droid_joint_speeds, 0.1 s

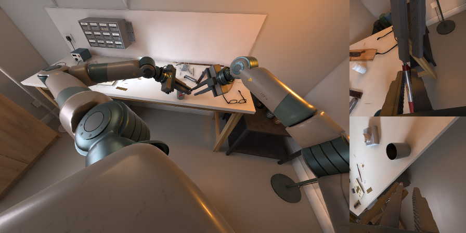R joints 80 -19 -75 70 -93 63 -93, 484 427 202, -15 66 -74, -12 -76 -64, 20. L joints 109 111 -111 135 -102 41 -24, 468 468 185, 73 -28 -62, -60 -70 -39, 14. Torso joints 673. Camera 98 68 594, 37 53 -76, 82 -57 0

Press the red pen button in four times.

[0.07, 0.13, 0.06, 0.15, 0.06, 0.07, 0.05, 0.85, 0.00, 0.00, 0.00, 0.00, 0.00, 0.00, 0.00, 1.00, 0.000]
